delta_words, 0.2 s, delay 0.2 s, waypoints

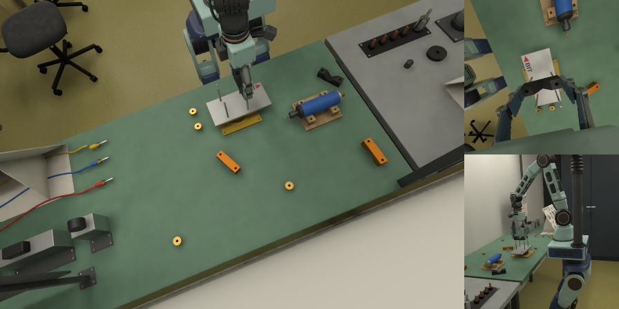R -40 635 474, 0 100 0, 36 0 -93, 85. Base. Camera 789, -10 93 36, 99 11 0

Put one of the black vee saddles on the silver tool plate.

R down 10 tipaway 0 close 9 B500501500
